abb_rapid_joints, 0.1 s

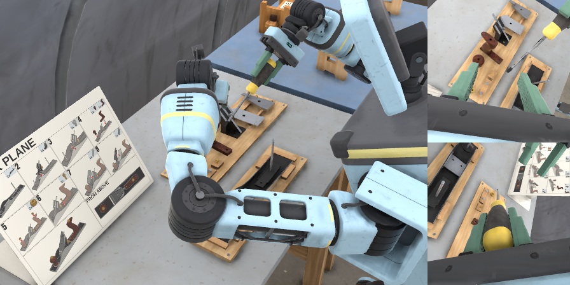R joints 91 38 -34 114 -88 82 -71, 493 -96 264, 23 75 -62, 57 41 71, 29. L joints 125 39 -77 99 -74 66 -8, 545 68 261, 21 -62 -76, -94 -35 2, 61. Torso joints 407. Base. Camera -51 990 1025, 42 -65 -63, -84 -54 0
T_ROB_R: MoveAbsJ [91.1,37.7,-34.1,113.9,-87.9,82.0,-71.3], vmax, fine, tool0;
T_ROB_R: g_MoveTo 29.2;
T_ROB_L: MoveAbsJ [124.9,39.3,-77.3,98.9,-73.9,66.3,-8.1], vmax, fine, tool0;
T_ROB_L: g_MoveTo 60.7;
Set_torso [407.1];
Set_base [0.0,0.0,0.0];

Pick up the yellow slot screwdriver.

T_ROB_R: MoveAbsJ [87.7,45.7,-30.1,121.9,-89.4,80.0,-49.7], vmax, fine, tool0;
T_ROB_R: g_MoveTo 0.0;
T_ROB_L: MoveAbsJ [129.0,32.5,-83.3,100.8,-85.8,61.1,14.0], vmax, fine, tool0;
T_ROB_L: g_MoveTo 63.7;
Set_base [0.0,-0.1,0.0];
